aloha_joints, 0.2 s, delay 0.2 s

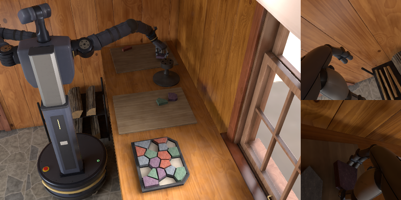R joints -53 112 3 59 -88 65 -67, 352 -784 871, 0 0 -100, -56 -83 0, 52, tips 15 12 124, 23 78 125, 6 80 125, -10 40 62, -21 40 55. L joints 94 33 -100 136 53 -97 112, 412 83 945, 0 0 -100, -99 -15 0, 85, tips 15 3 125, 24 -97 125, 6 -97 126, -10 -40 66, -21 -39 59. Torso joints 665. Base. Camera -1641 -284 2143, 75 -15 -64, -20 -98 0
[1.644, 0.568, -1.738, 2.375, 0.926, -1.690, 1.956, 0.89, 0.015, 0.003, 0.125, 0.024, -0.097, 0.125, 0.006, -0.097, 0.126, -0.010, -0.040, 0.066, -0.021, -0.039, 0.059, -0.921, 1.953, 0.055, 1.038, -1.531, 1.135, -1.177, 0.54, 0.015, 0.012, 0.124, 0.023, 0.078, 0.125, 0.006, 0.080, 0.125, -0.010, 0.040, 0.062, -0.021, 0.040, 0.055, 0.665, 0.000, 0.000, 0.000]

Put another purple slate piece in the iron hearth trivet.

[1.644, 0.570, -1.739, 2.376, 0.925, -1.689, 1.956, 0.89, 0.015, 0.003, 0.125, 0.024, -0.097, 0.125, 0.006, -0.097, 0.126, -0.010, -0.040, 0.066, -0.021, -0.039, 0.059, -0.448, 1.930, -0.264, 1.375, -1.598, 1.350, -0.851, 0.38, 0.015, 0.026, 0.122, 0.023, 0.071, 0.124, 0.006, 0.073, 0.124, -0.010, 0.041, 0.057, -0.021, 0.040, 0.053, 0.665, 0.000, 0.000, 0.000]
